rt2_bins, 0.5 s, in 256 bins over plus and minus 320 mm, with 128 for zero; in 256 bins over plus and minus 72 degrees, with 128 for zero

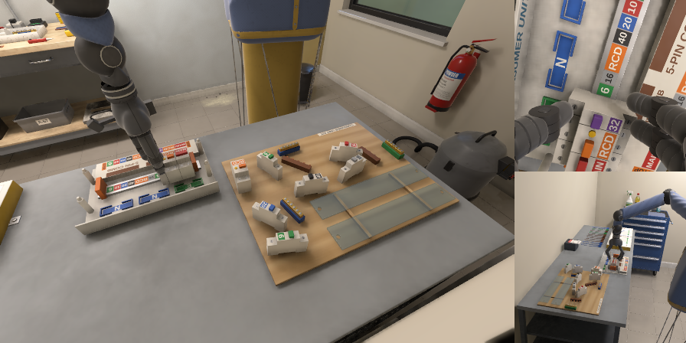R 725 -399 938, -1 0 -100, -84 -55 1, 56, tips 0 -39 177, 15 36 178, -15 43 178. Base. Camera 1186 -134 1337, -70 1 -71, 5 100 -3

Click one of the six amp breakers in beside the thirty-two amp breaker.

0 128 147 147 128 128 133 160 128 128 128 128 128 128 128 127 128 128 128 128
